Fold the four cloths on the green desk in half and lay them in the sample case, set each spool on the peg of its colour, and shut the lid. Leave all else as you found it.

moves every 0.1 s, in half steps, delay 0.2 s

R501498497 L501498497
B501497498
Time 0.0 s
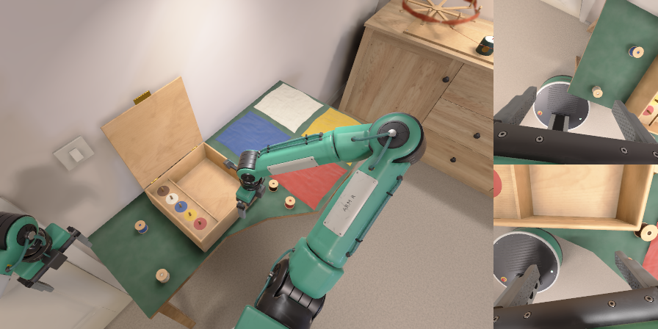C555 R498717364499600500550500587110e575614343 L384677301500600500549500587110e376634209

B503490491
B507481482
B510471474
B513462466
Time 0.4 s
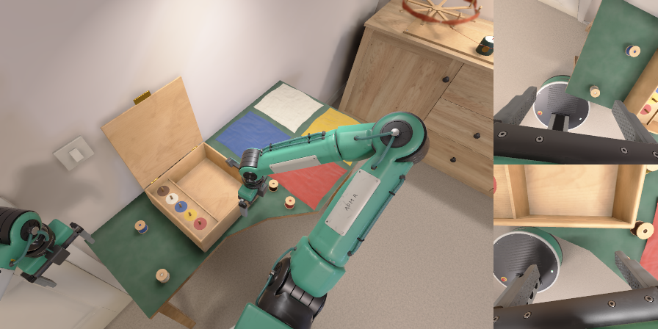C555 R502717368500600501552500585110e579614346 L387677308500600500552499586110e377634217

B515454459
B516448454
B517443449
B519440446
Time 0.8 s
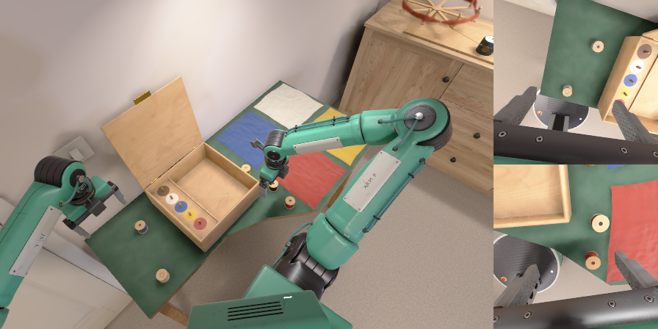C555 R525717389500600500562500578110e599614357 L403677343500600500562500579110e382634253

B520437443
B519437443
B519438444
B518441447
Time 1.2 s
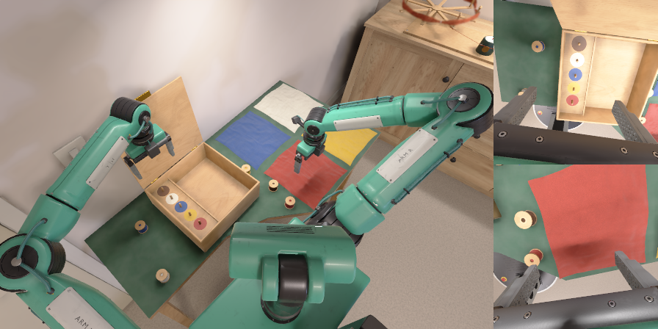C555 R566718414499600500576500565110e628614367 L437677392500600500576500565110e397634303

B517445450
B516450455
B514457461
B511466469
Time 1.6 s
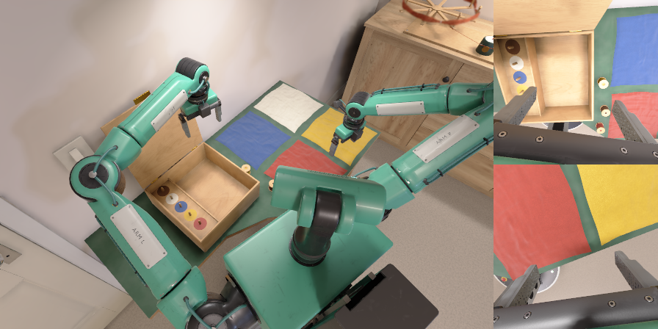C555 R596717426499600500584500554110e655614371 L466677422500600500584500554110e416634344

B509474476
B506483485
B502493493
hold
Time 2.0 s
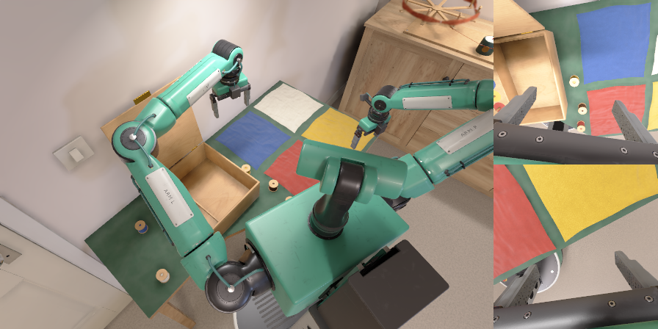C555 R614717431499600500588500548110e669614372 L484677437500600500588500548110e428634362

hold
hold
hold
hold
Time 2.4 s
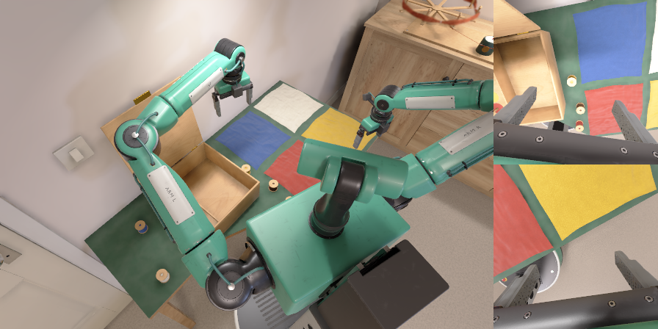C555 R614717430500600501588500547110e669614372 L484677436500600500588500548110e429634363

hold
hold
R496498498500498500500 L501500494500498500500
R494500499500494500497 L506504494500494500497
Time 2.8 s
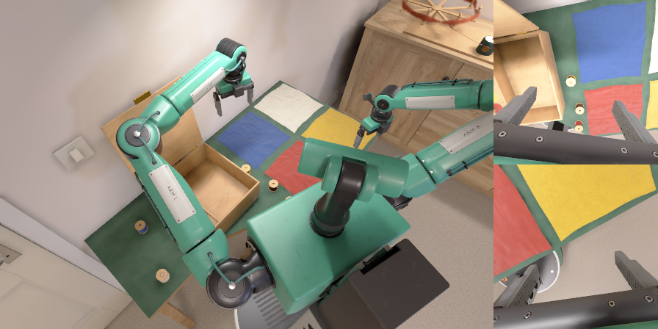C555 R615717431499600500588500547110e669614372 L484677437500600500588500548110e429634363

R493502500500490500500 L511510491500490500500
R489504498500484500495 L515514486500484500496
R484504498500480500500 L520518482500480500500
R481504500500476500496 L524524482502476499496
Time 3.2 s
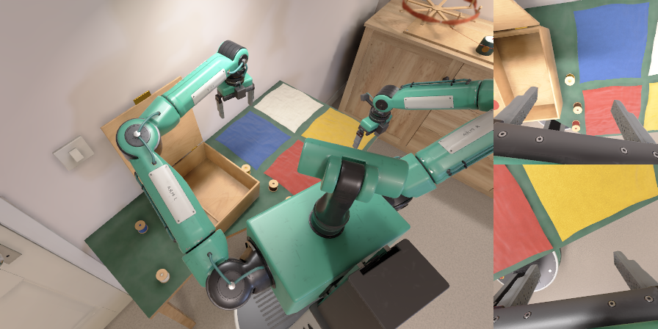C555 R613718431499600500584500554104e670616374 L487680435500600499584500555104e429635363

R477506501500472500500 L527528480502472499500
R474508500500468500495 L530530476500470500496
R475508502501468502500 L531530475500468500500
R474506500501468502496 L534532475500466500495
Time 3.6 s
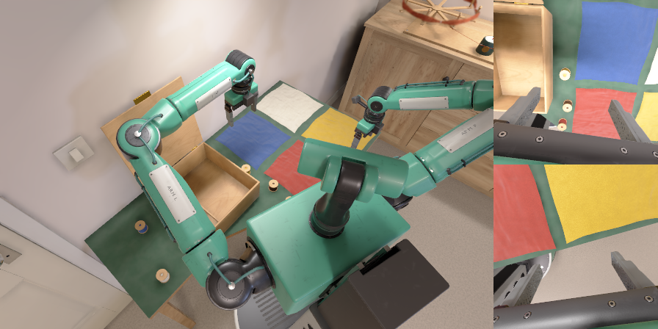C555 R607720432500600500568500573095e671620379 L494687431500600500568500573096e429635364

R474506500500466500500 L534532475500466500500
R474508500500466500495e499522534 L533532474500468500496e512496507
R474510500500466500500 L533532474500468500500e513494506
R474508500502466499496 L533530474502466499496
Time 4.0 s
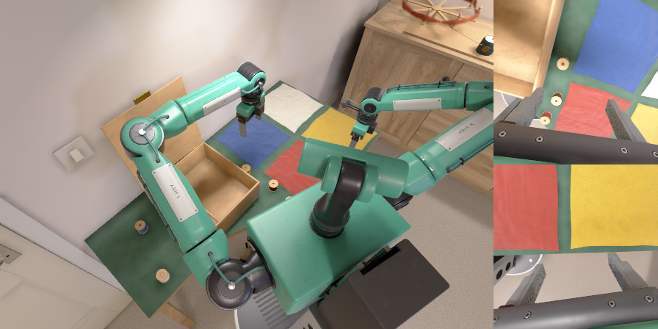C555 R602722432499600500550501586086e672625386 L500694426500600500550500587087e431635365

R474508500500468500500 L532532476502466499500
R472508501500468500496 L532532476500466500495
R475508502501466502500 L534532475500468500500
R475506502501466502495 L533532474500468500496
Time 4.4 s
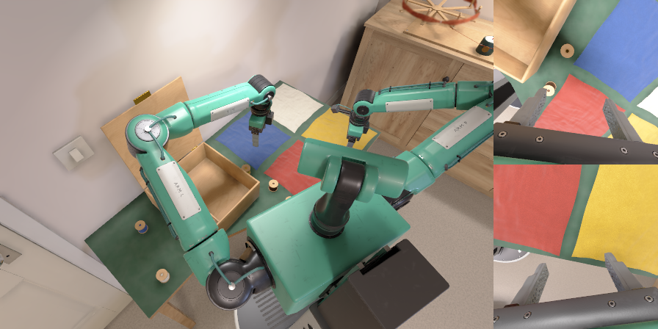C555 R597724433500600500527500596078e671630393 L508701422499600500526500597078e435634367

R474506500500468500500 L533532474500466500500
R472508501500466500496 L531532475502466499495
R472508501500466500500 L532532476502468499500e524496511
R472508501500466500495 L534532475500466500496e529494512
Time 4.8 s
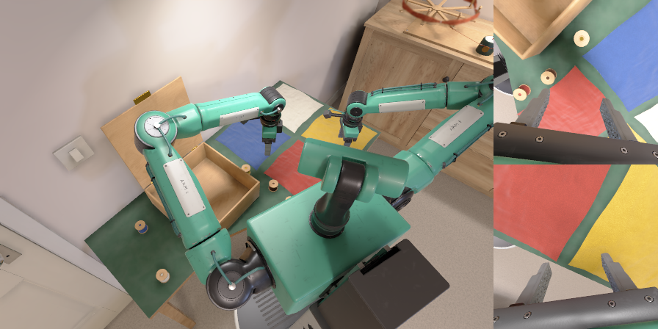C555 R591726434500600500500500600069e670635400 L516709417499600500500500600069e439634369

R474508500501468502500 L533532474500466500500e528498513
R474508500501468502496 L533532474499468498496e528500513
R474508500500466500500 L533532474499466498500e530500514
R473508503500466500495 L532532476502466499495
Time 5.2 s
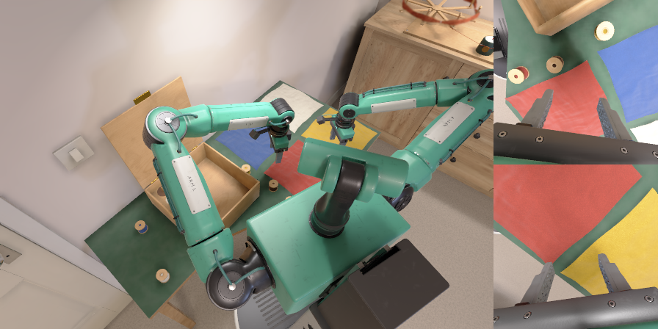C555 R585729434500600500475500597060e665636407 L523716412500600500475500597061e445632371

R472508501501466502500 L532532476502468499500
R474506500500466500496 L533532474500468500496
R476506499500468500500 L532530476500468500500
R475508502501470502497 L531530478500468500497
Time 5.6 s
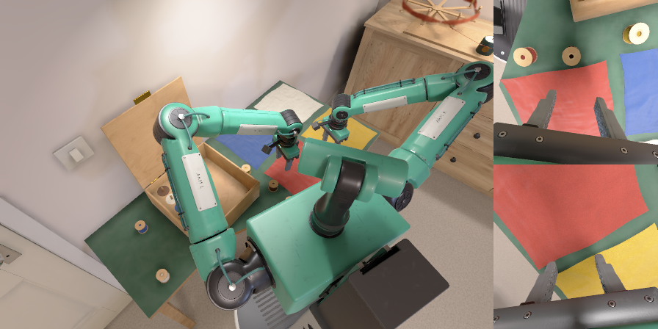C555 R579731435500600500450500587051e658633413 L531724407500600500451500587052e452632374

R477506501501472502500 L528528477500470500500
R479504501500474500500 L526526478502474499500
R483504499500478500500 L520520482502478499500
R484504498500482500497 L517516486500482500497
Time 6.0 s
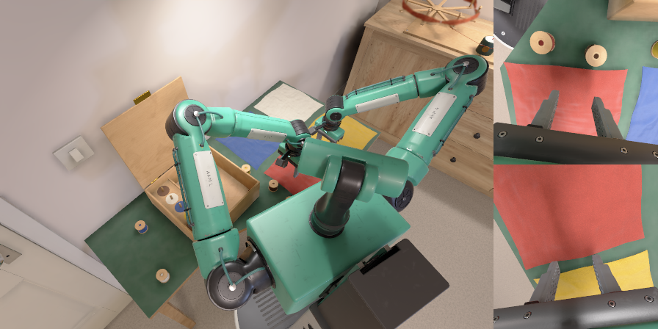C555 R574733436500600500432500574048e652632417 L537731403500600500432500574049e460632377

R490502499500488500500 L512510490500488500500
R494500499500494500500 L507506493500494500500
hold
hold
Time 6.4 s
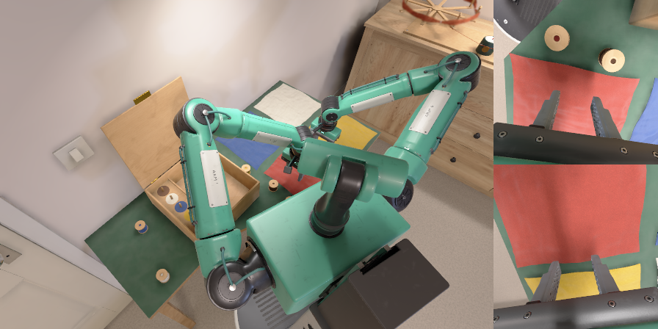C555 R572734436500600500425500567045e650631419 L540734401500600500425500566046e464632378

hold
hold
hold
R499496496 L499496496
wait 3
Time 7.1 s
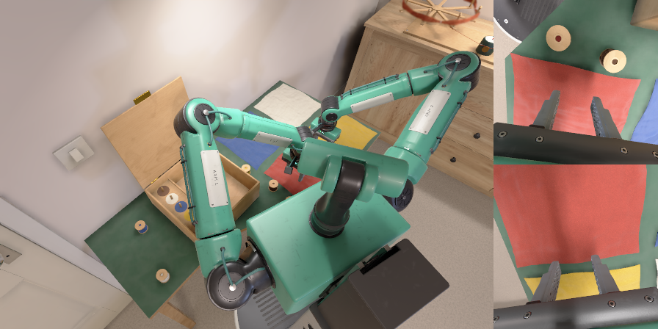C555 R572733436500600500425500567045e650631419 L540733400500600500425500566046e464632378

R501504497 L499506498
R501512497 L499514498
R501522497 L499522498
R501528497 L499528498
R501530497501498502500 L499532498
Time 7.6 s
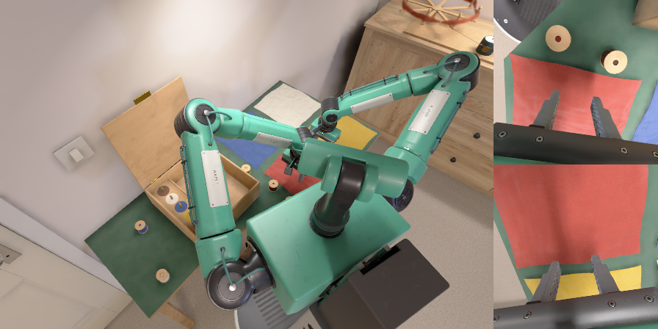C555 R572736436500600500425500567045e649632421 L540736400500600500425500566046e464634379

R501530497 L499530498
R499530496500500500500 L499530498
R501530497 L499530498
R501530497 L499532498
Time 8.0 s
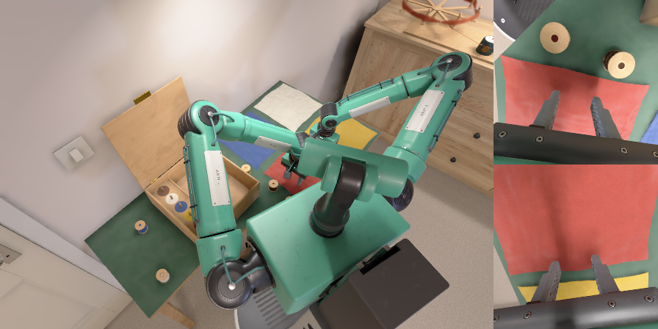C555 R572743436500600500425500566045e646635424 L540743401500600500425500566046e466638381

R501528497 L499530498e502528511
R501522497 L502522499e493536512
R501516497 L499516498e489532509
R501508497 L499508498e493518504
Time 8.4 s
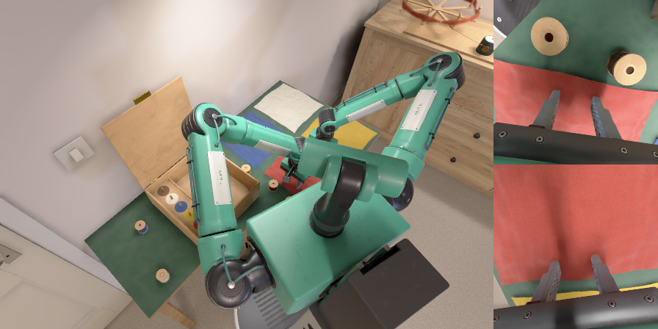C555 R573750436500600500425500566045e644637427 L540750401500600500425500567046e466643383

Le499510503
hold
hold
R498500497 L499502498
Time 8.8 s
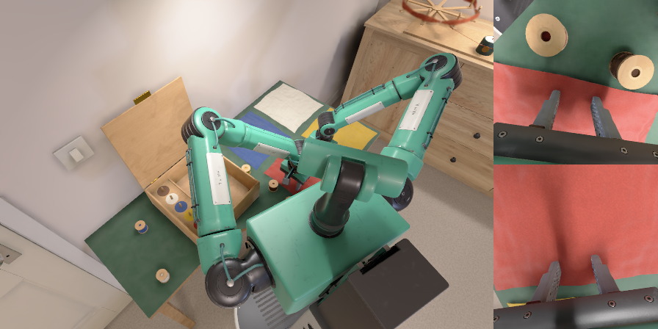C555 R573752436500600500425500566045e643637427 L540752401500600500425500566046e465646383

R499504498 L499504498
R499504498 L498504497
R499504498 L498504497
hold
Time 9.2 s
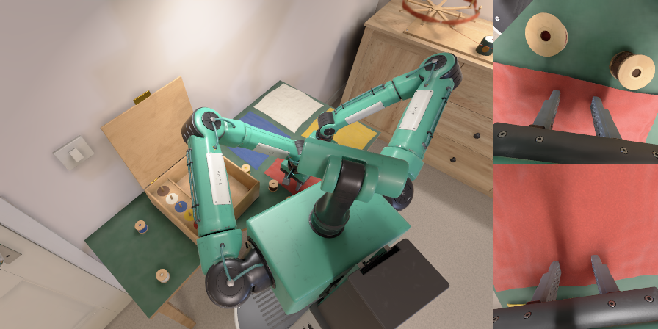C555 R573753436500600500425500566045e643638428 L540752401500600500425500566046e465646383

L501500497
hold
hold
R501504497 L499502498
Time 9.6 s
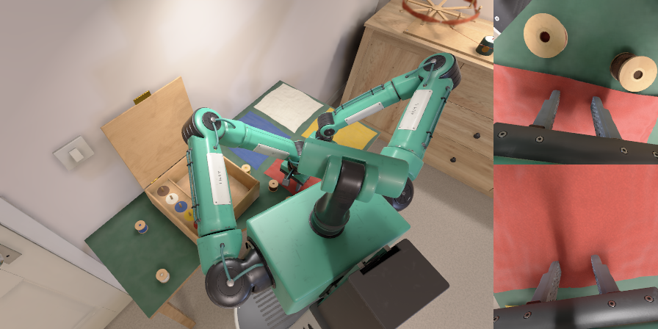C555 R573753436500600500425500566045e643638428 L540753401500600500425500567046e466646384

R501508497 L499506498
hold
hold
R501506497497500499493 L499504498500498500492
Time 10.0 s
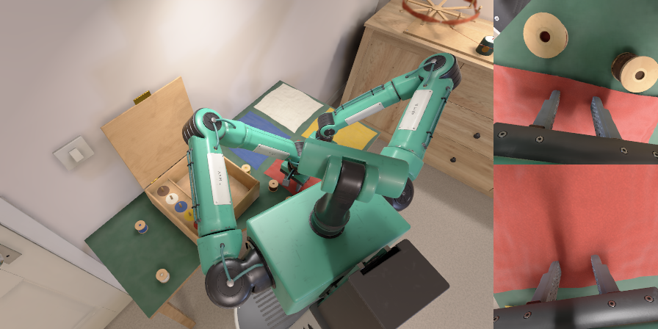C555 R573753436500600501425499566045e643638428 L540754401500600500425500567046e466647384

R501504497497500499490 L499504498500498500490
L499504498500500500494
hold
hold
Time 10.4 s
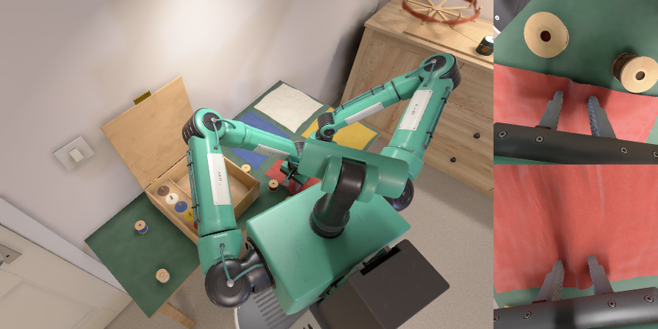C555 R572753436499600500425500566035e643638428 L540754401500600500425500566034e466647384

R501504494500500500492 L499504498500500500495
hold
hold
R501504497499500498497 L499502498500500500494
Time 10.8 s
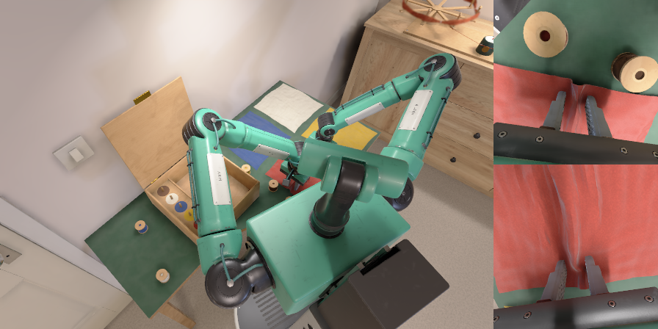C555 R572753436499600500425499566028e643638428 L540754401500600500425500566029e466647384

R501504497499500498496
hold
hold
R502504496500500500494 L499504498502500499495
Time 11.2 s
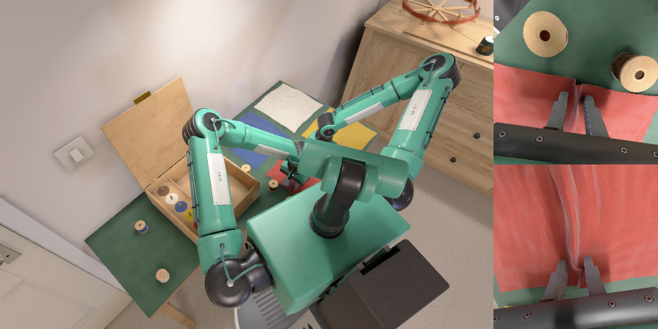C555 R572753436500600500425500566024e643638428 L540754401500600500425500566024e466647384

hold
hold
hold
R502504496499500498495 L498504497500500500494
hold
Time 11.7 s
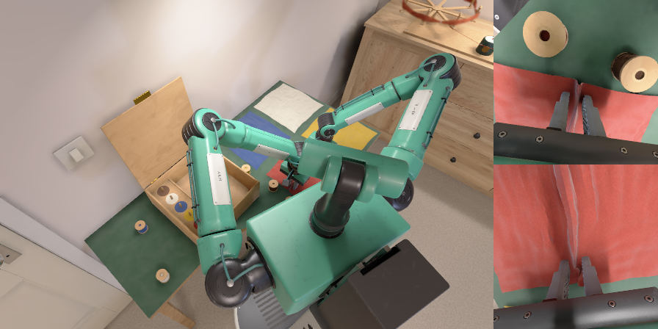C555 R572753436499600501425499566019e643638428 L540754401500600500425500566019e466647384

R501504497
hold
R501504497500500500493 L499504498500500500493
R501504497500500500493 L499504498500500500493
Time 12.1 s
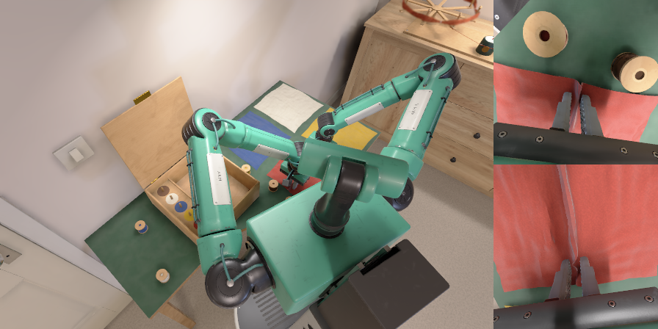C555 R572753436500600500425500566014e643638428 L540754401500600500425500566014e465647384

R501504497500500500503 L499504496500500500504
hold
R501504497499500498495 L499504498500500500495
hold
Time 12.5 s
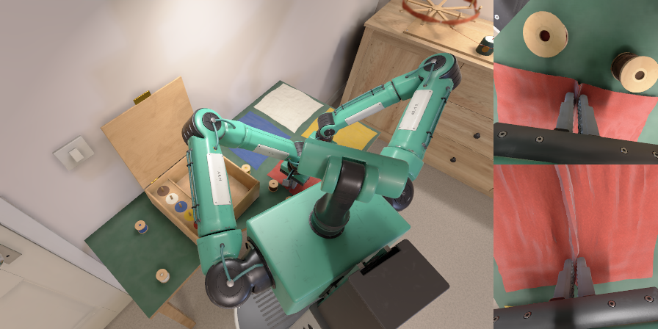C555 R572753436500600501425499566006e643638428 L540754401500600500425500566008e466647384

hold
hold
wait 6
R501498497 L499496496
R501490497 L499490496
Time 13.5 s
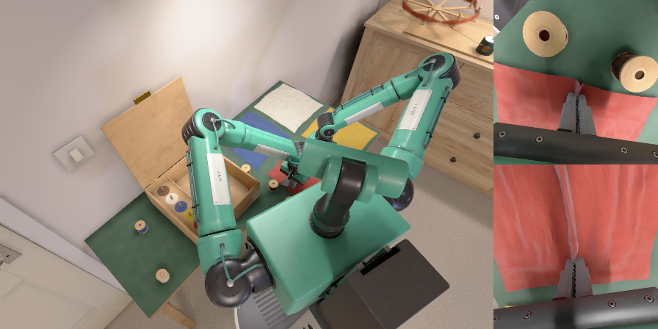C555 R572753436500600500425500566002e642638428 L540754401500600500425500566003e466647384

R499476496 L499476498
R499464496 L499464498
R499458496 L501458497
R499456498 L499456498
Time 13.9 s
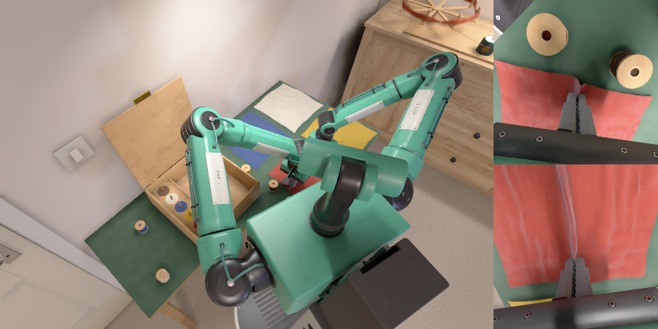C555 R572749436500600500425500566002e644636426 L540749401500600500425500566003e464644383

R499454498 L499454498
R498454497 L499454498
R498454497 L501454497
R499454498 L501454497
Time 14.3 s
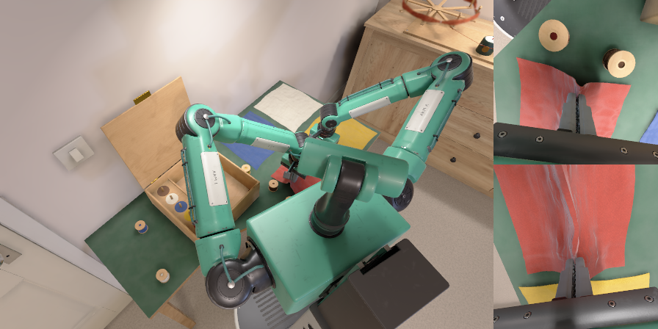C555 R572737435500600500425500566002e648633421 L540738401500600500425500566003e462639380

R499454498 L499454498
R499454498 L499456498
R497454499 L497456502
R494456502 L495456503
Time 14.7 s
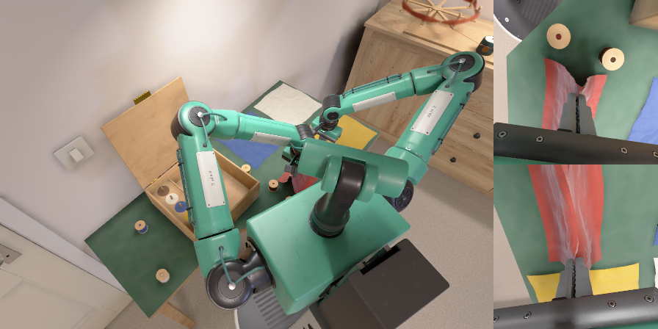C555 R572729435500600500425500566002e652630417 L540729401500600500425500566003e460634378

R492456505 L491456504
R490456507 L491456504e494478487
R490458507 L490458507e495482489
R492464505 L492464505
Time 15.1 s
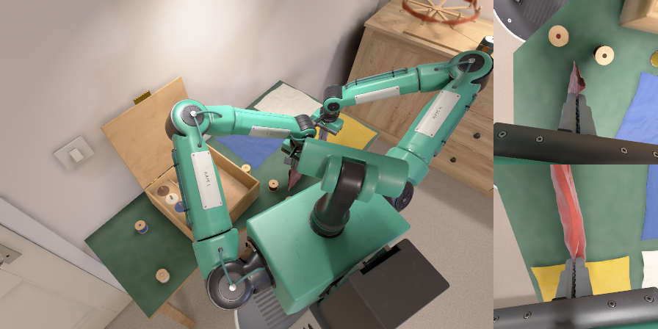C555 R571719437500600500425500566002e652627414 L539719403500600500425500566003e458630375

R492472503 L493474504
R496482501 L496482501
R497492499
R499496498 L499496498
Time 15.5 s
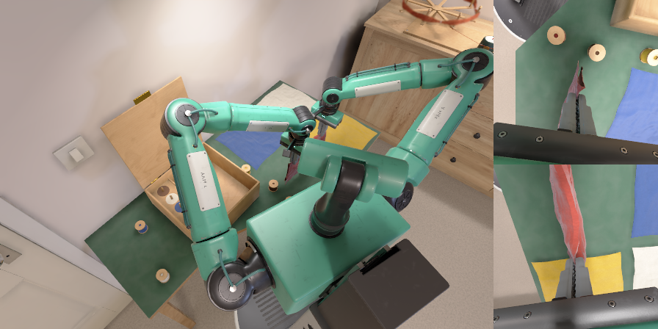C555 R569713438500600500425500566002e652625413 L538713404500600500425500566003e456628373

hold
hold
hold
hold
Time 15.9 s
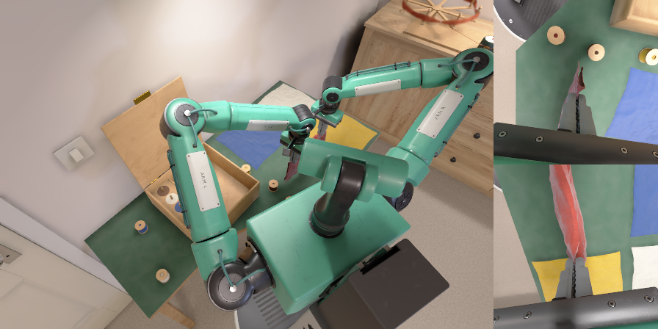C555 R569713438500600500425500566002e652625413 L538713404500600500425500566003e456628373

hold
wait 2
R505498497500504500500 L502500499501502502500
R511498495500506500500 L506500501501506502500
R520498494500508500500 L511498502500508500500
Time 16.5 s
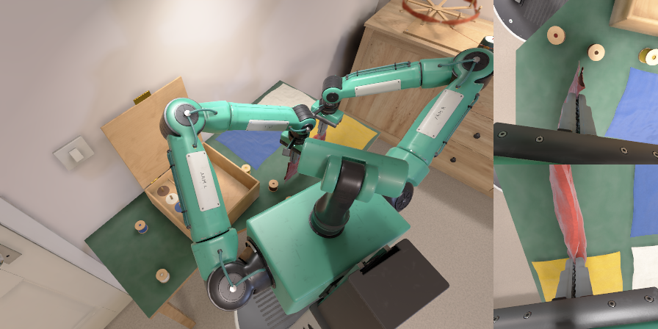C555 R570713438500600500426500567002e652625412 L538713404500600500425500566003e456628373

R528498491500512500500 L515498505500512500500
R532498491500512500500 L518498505500514500500
R532498491502512499500 L518498505500514500500
R531498489502514499500 L517498508500514500500
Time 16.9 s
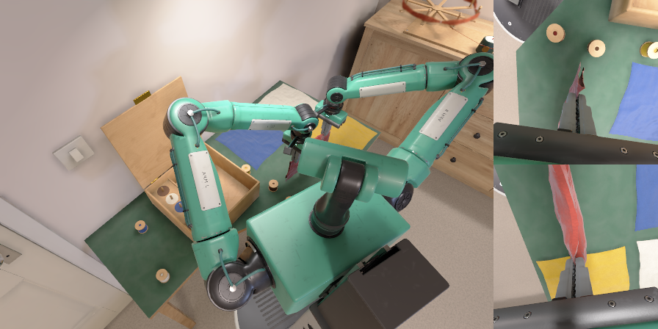C555 R574713437500600499430500572002e659629409 L540713406499600500430500572003e459629375

R531498489500514500500 L517498508500514500500
R532498491500514500500 L519498507500512500500
R532498491501514497500 L519498507502512499500
R531496489501514497500 L519500507502514499500
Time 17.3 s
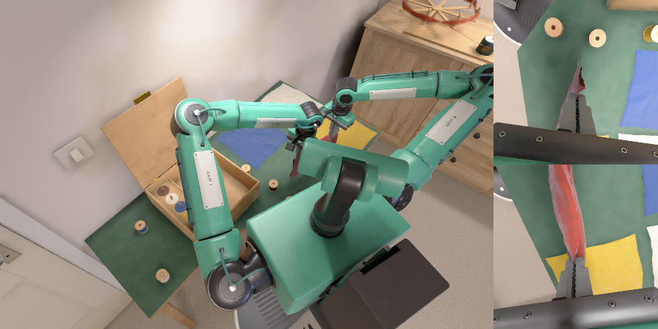C555 R582713436499600500438500578002e667636404 L544713408499600500438500579003e462631377

R529496490500514500500 L517498508500514500500
R529498490500514500500 L518498510500514500500
R528498491500512500500 L519498507500512500500
R521498491499508498500 L512498504500510500500
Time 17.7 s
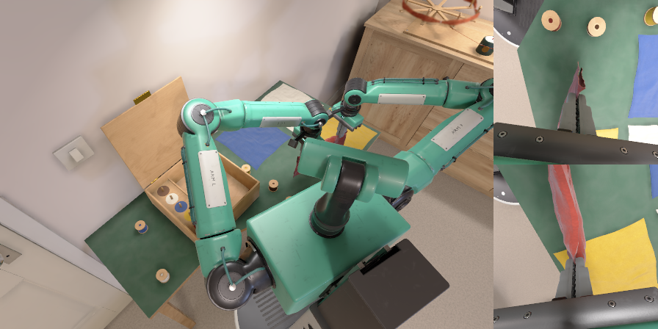C555 R589713434499600500447500585002e674643398 L549713410500600500446500584002e466634379

R512498492501506497500 L508498502
R506498494 L503498501502502499500
hold
hold
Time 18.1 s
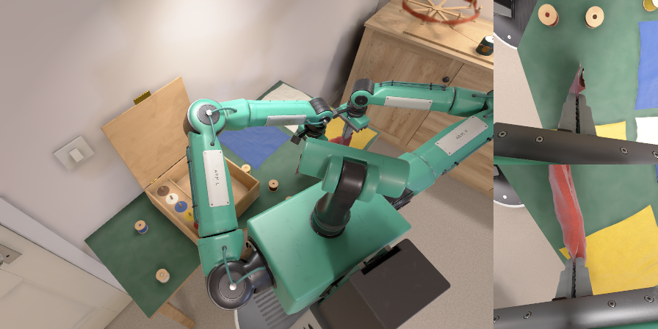C555 R593713433500600500452500588002e677645396 L551713412500600500452500587002e468635380

hold
Re504512502
Re511548510
Re514580517
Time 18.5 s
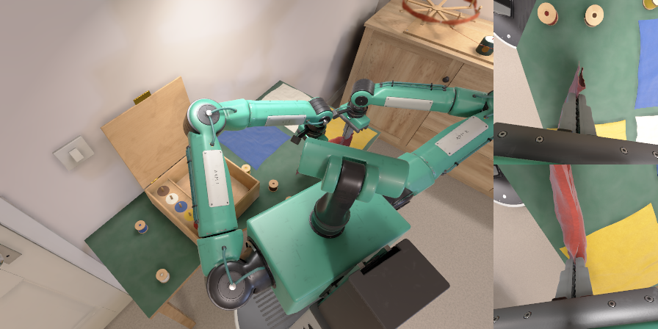C555 R593713433500600500452500588002e677646396 L551713412500600500452500588002e468634380

Re510588520
Re505586518
Re501578516
hold
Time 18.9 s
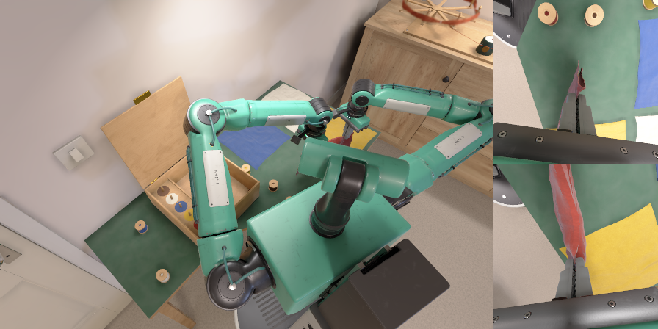C555 R593713433500600500452500588002e679664400 L552713412500600500452500588002e468634380

R501498497e498534504
Re498522504
hold
hold
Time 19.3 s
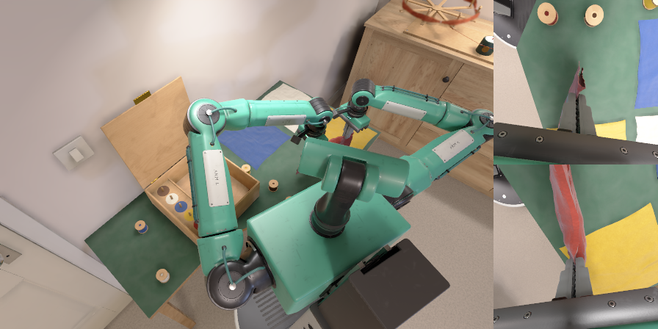C555 R593713433500600500452500588002e679673401 L551713412500600500452500588002e468634380

hold
hold
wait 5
R499498498
R499498498501502502500
